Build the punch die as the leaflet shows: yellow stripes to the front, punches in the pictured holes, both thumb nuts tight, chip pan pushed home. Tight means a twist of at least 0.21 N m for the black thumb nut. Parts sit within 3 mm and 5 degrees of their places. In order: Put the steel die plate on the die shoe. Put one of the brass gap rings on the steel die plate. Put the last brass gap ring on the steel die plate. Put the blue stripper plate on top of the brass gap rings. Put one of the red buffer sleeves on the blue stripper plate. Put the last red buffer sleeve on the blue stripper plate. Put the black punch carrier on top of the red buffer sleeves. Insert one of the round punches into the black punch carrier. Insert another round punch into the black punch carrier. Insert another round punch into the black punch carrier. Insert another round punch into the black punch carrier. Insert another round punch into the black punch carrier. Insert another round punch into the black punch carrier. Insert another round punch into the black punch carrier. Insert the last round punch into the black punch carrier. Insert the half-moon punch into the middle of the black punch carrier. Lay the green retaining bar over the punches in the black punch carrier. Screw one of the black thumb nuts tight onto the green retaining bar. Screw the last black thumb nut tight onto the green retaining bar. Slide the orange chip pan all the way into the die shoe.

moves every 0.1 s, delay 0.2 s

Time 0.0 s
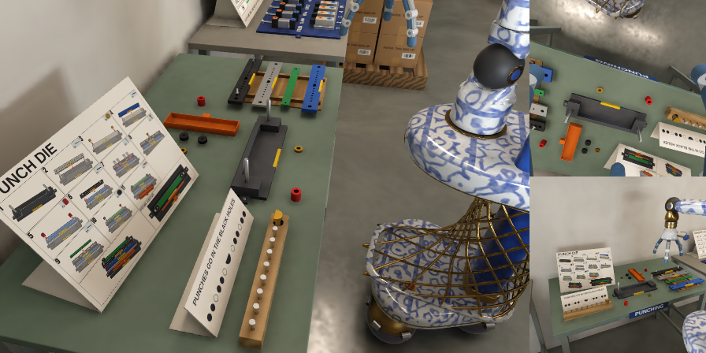C541 R564584467501600500460500408142t500418647i571541647m429541647e641531485

hold
R500497500
R500491500e500491500
R500484500e500482500
R500477500e500478500
R500473500e499479500
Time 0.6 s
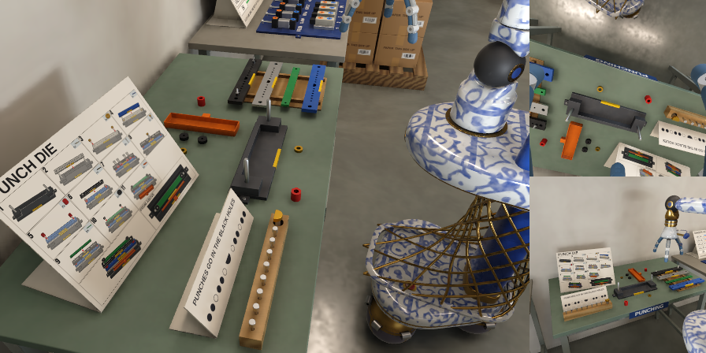C541 R564581467501600500460500408142t500418647i571541647m429541647e641530485

R500475500e499479500
R500480500e500480500
R500480500e500480500
R500481500e500480500
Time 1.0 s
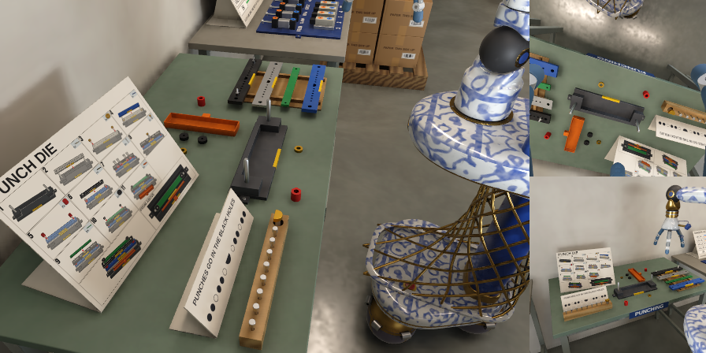C541 R564570467501600500460500408142t500418647i571541647m429541647e641521485

R500484501e501479500
R500490501e501483500
hold
hold
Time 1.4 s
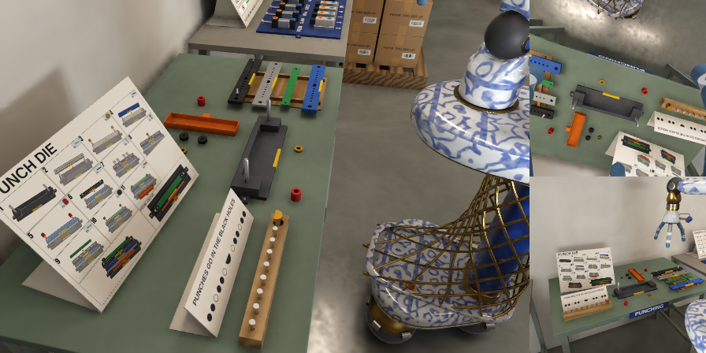C541 R564563467501600500460500408142t500418647i571541647m429541647e641512485

hold
hold
hold
B502500501
B507500504
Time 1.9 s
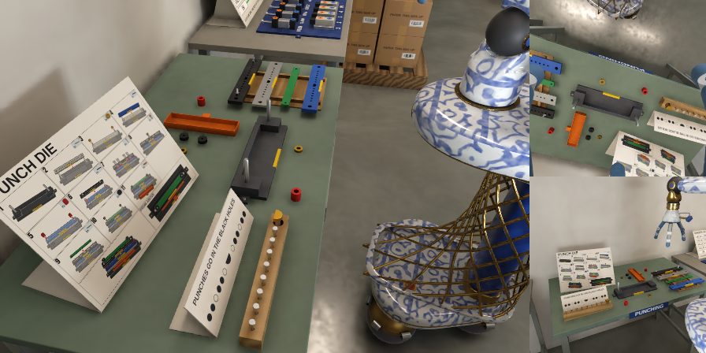C541 R564562467501600500460500408142t500418647i571541647m429541647e641510485

B514499508
R499500500 B522499511
B529499515
B534499518
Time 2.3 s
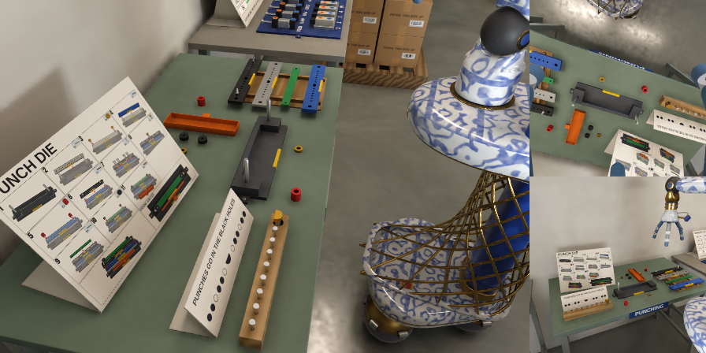C541 R560562467500600500462500408142t500418647i571541647m429541647e638510486

B539498521
B542498522
B544499523
B546499524
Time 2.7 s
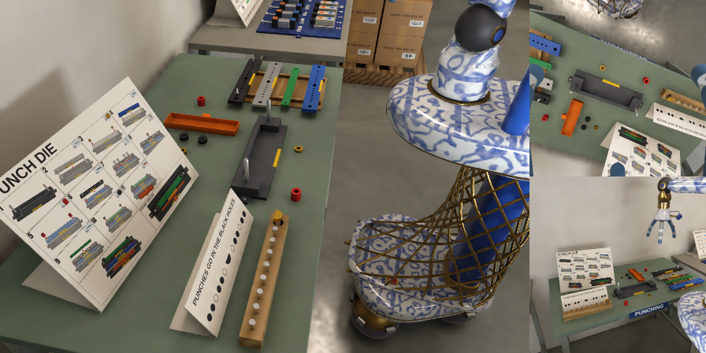C541 R547562468500600500467500406142t500418647i571541647m429541647e625510491

B544498524
B541498522
B539499520
B533499517
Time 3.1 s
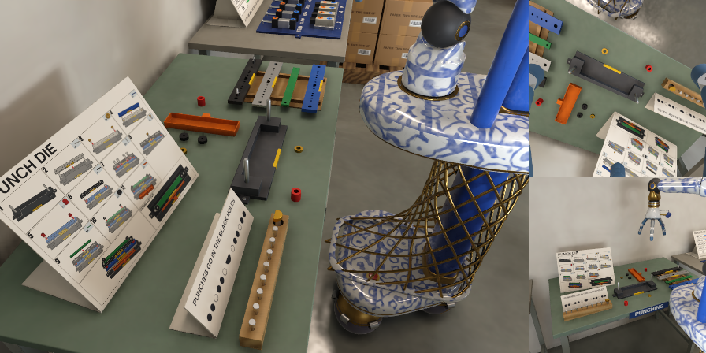C541 R530562468501600500474500403142t500418647i571541647m429541647e606510497

B527499514
B521499511
B513499507
B505500503
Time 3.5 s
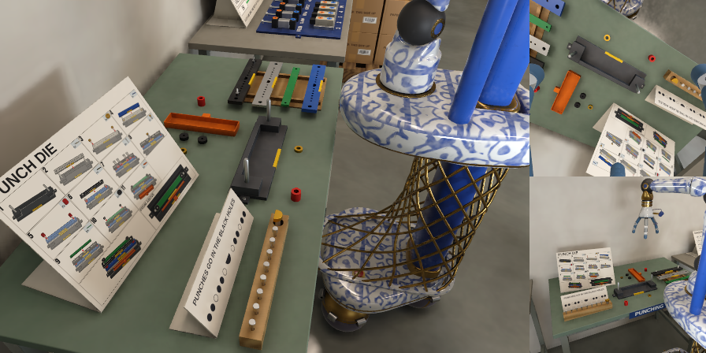C541 R519562467501600500479500402142t500418647i571541647m429541647e592510500

hold
hold
hold
hold
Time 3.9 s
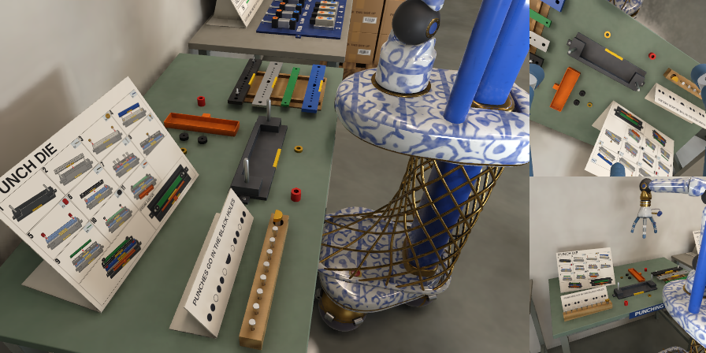C541 R517562467501600500480500402142t500418647i571541647m429541647e589510501

hold
R499509510500504500500t500503500i498499500m502499500
R496519522500509500500t500508500i493496500m507496500
R495527532500514500500t500512500i490494500m510494500
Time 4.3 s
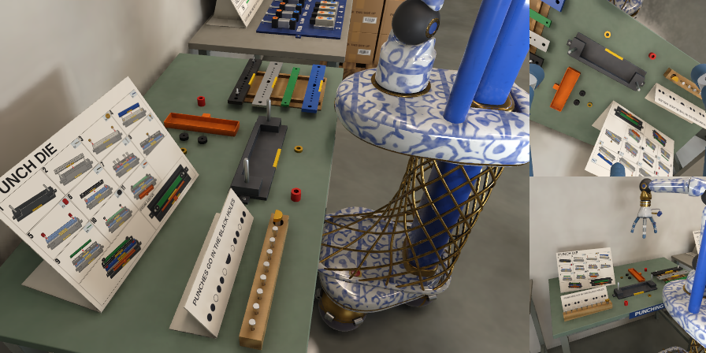C541 R517563467500600500479500402142t500418647i571541647m429541647e589510501

R495533537500517500500t500511500i491495500m509495500
R494535540500517500500t500508500i491495500m509495500
R494535540501517500500t500506500i491495500m509495500
R494535539501518501500t500504500i491495500m509495500
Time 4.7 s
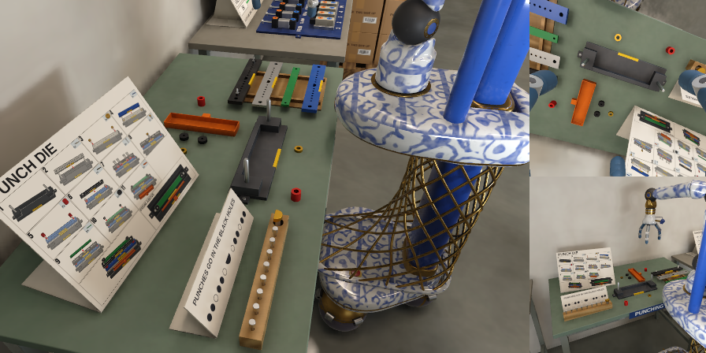C541 R515576481501600499458500409122t500431647i560535647m440535647e591510503

R494536540501518501500t500505500i491495500m509495500
R494535540501517501500t500506500i491495500m509495500
R494535540501517500500t500508500i497498500m503498500
R494536540501517500500t500508500i497498500m503498500
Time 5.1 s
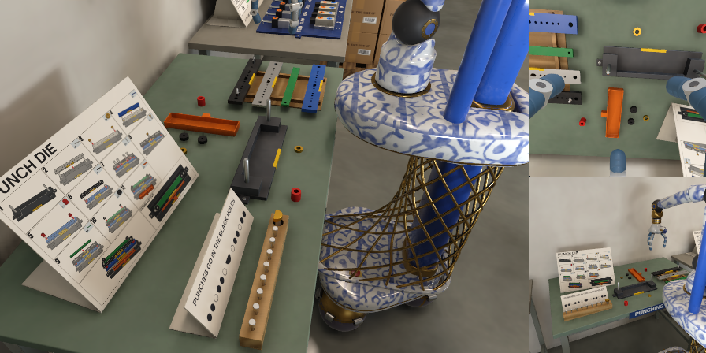C541 R512592499501600499435500424102t500438647i550529647m450529647e590510504

R494536540501517501500t500499500
R494536540501518501500t500505500i487493499m513493499
R494535539501518501500t500499500i499499500m501499500
R493536540500517501500t500505500
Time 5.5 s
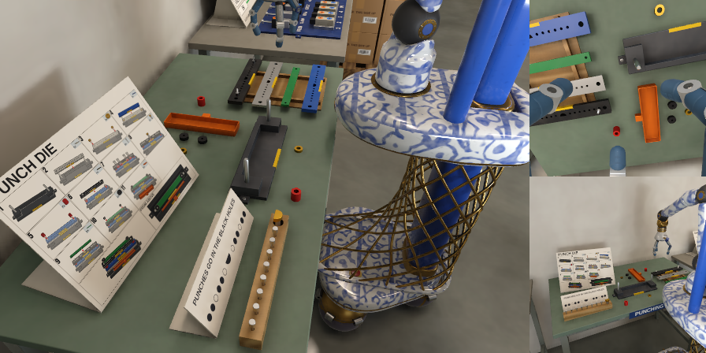C541 R509608516501600500418500443092t500443647i546526647m454526647e582510503

R494536540500517501500m495503500
R494536540501518501500
R494536540501518500500
R493536540501517500500e459520509
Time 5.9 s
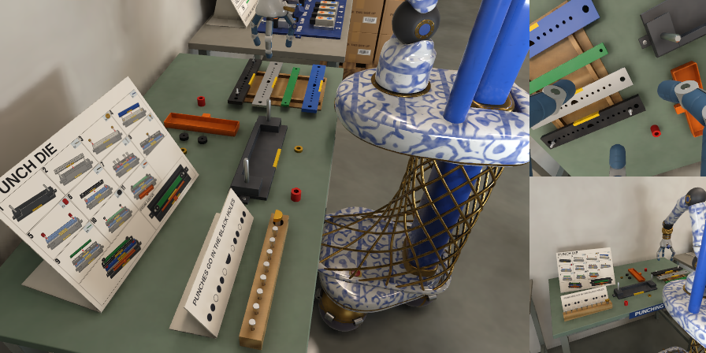C541 R506624534501600499405500467087t500448647i544525647m456525647e567514503

R493537540501517501500e461523513
R493536539501517501500e465524518
R494536539501517501500e467526522
R494537539501517501500e469529524
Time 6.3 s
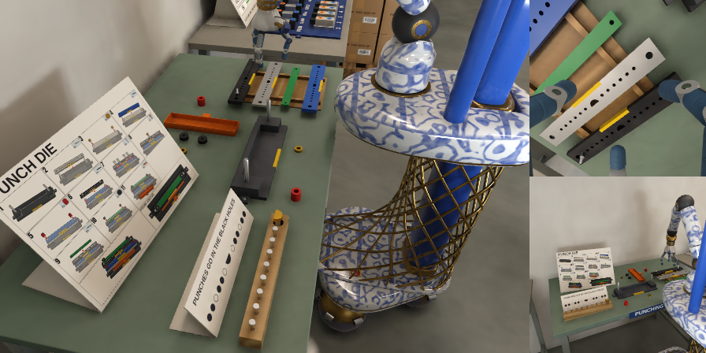C541 R504640551501600500400501494087t500448647i545525647m455526647e549523508

R494536535500516501500e473530524
R495533523500510501500
R497528511501505502500
R498515503
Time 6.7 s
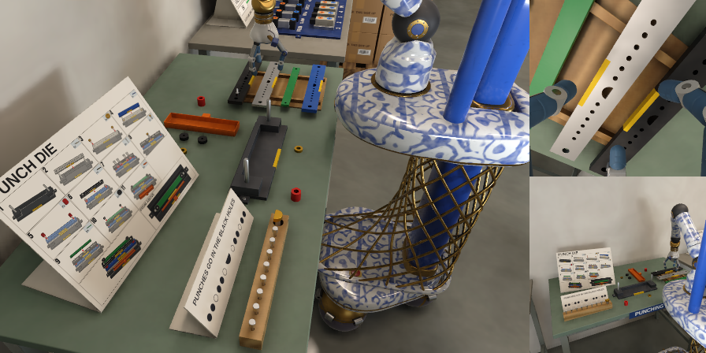C541 R501656567501600499402501518087t500448647i545525647m455526647e535535518

R499504500
hold
R500500500500500500500
hold
R503503500499500500500
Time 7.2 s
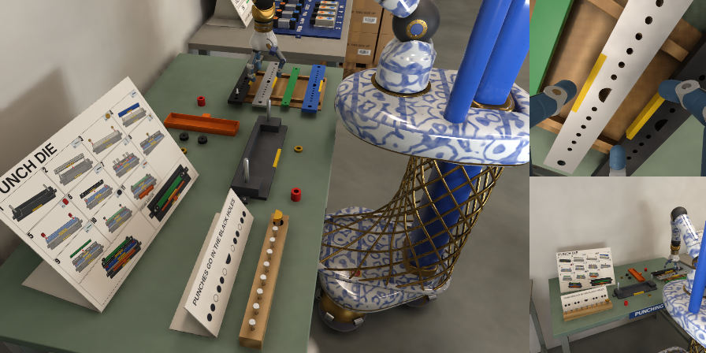C541 R501661568500600500402500521087t500448647i545525647m455526647e532540522

R505506500
R505510501
R503512500
R501512500
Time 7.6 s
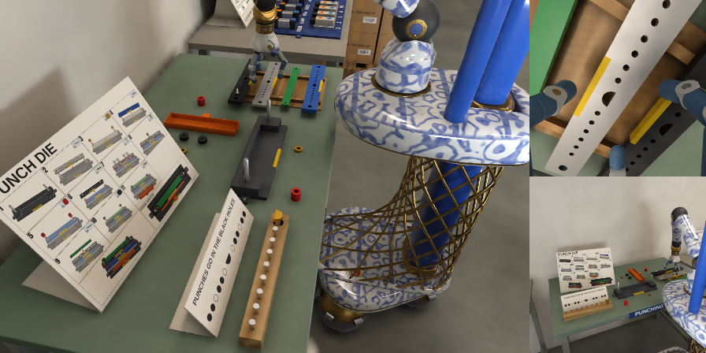C541 R502663569500600499402500521087t500448647i545525647m455526647e532541523

R500511500
R500509500
R500506500
R500503500
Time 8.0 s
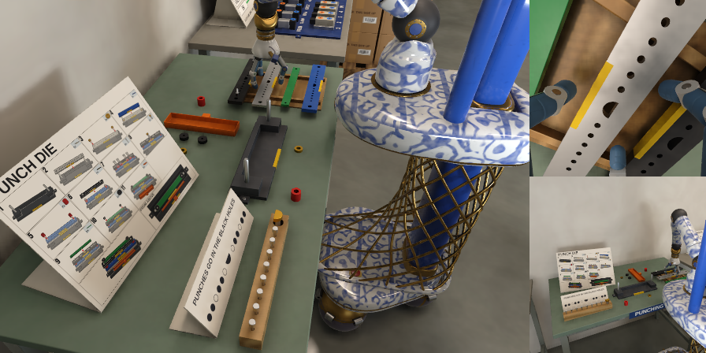C541 R503669569500600499402500521087t500448647i545525647m455526647e530543525

hold
hold
Rt500512500i491495500m509495500
Rt500520500i485492500m515491500
hold
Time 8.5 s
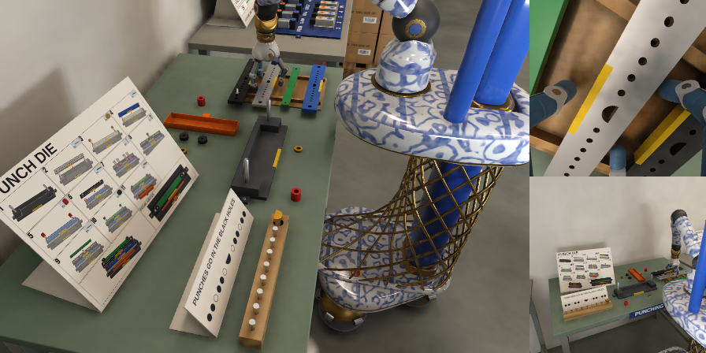C541 R503670569500600499402500521087t500449647i545525647m455526647e530544526

Rt500511499
Rt500515497i490493498m509494499
Rt500521495i490491498m511491498
Rt500527492m513488497
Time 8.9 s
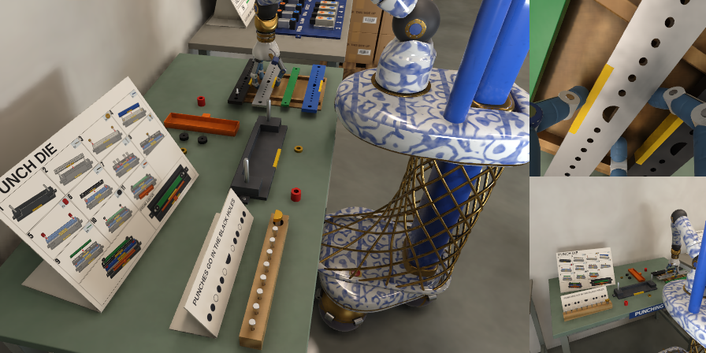C541 R503670569500600499402500521062t500461648i533521647m467521647e530544526

Rt500531489m513485496
Rt500531488m512481494
Rt500531487m509478493
hold
